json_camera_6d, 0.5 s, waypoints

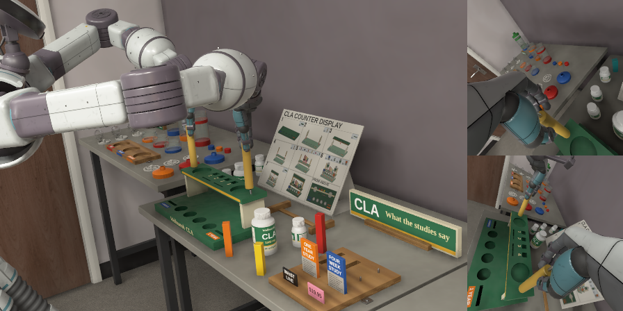R 37 -35 1670, 11 95 29, -3 -29 96, 14, tips 22 41 153, 34 77 154, 9 74 154. L -153 -94 1981, 10 95 29, 16 28 -95, 37, tips 22 -29 153, 34 -87 155, 9 -87 154. Base. Camera 744, -10 -95 -29
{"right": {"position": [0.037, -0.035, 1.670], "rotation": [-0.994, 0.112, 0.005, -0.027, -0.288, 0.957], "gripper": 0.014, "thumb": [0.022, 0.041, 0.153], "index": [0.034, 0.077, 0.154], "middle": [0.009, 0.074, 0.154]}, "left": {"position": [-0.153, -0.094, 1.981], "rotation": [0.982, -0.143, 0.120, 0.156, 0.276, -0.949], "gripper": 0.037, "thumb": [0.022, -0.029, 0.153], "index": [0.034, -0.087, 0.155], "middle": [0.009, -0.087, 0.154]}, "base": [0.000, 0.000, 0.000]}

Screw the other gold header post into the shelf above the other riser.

{"right": {"position": [0.038, -0.029, 1.668], "rotation": [-0.992, 0.125, 0.010, -0.029, -0.307, 0.951], "gripper": 0.000, "thumb": [0.024, 0.068, 0.143], "index": [0.032, 0.065, 0.150], "middle": [0.008, 0.059, 0.148]}, "left": {"position": [-0.153, -0.093, 1.981], "rotation": [0.982, -0.143, 0.120, 0.156, 0.276, -0.949], "gripper": 0.038, "thumb": [0.022, -0.029, 0.153], "index": [0.034, -0.087, 0.155], "middle": [0.009, -0.087, 0.154]}, "base": [0.000, 0.000, 0.000]}
